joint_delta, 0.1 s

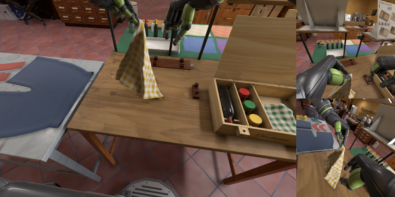R joints 112 30 -86 86 110 -63 21, 507 -5 346, -12 24 -96, 73 68 7, 12, tips 15 28 125, 15 67 125, 7 43 73, -10 41 65, -21 39 59. L joints 149 37 -142 94 148 -30 37, 548 116 378, 0 -67 -75, -100 1 0, 0, tips 14 -39 125, 17 -52 126, 6 -45 63, -10 -43 56, -22 -42 51. Torso joints 369. Base. Head 8 50. Camera 99 11 533, 63 9 -77, 14 -99 0

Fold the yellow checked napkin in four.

R500500500500500500500501t500500500i499500500m500500501r500499501l500500500 Lt503480493i504518492m500500501r500500500l501501501 B500500500 E500500
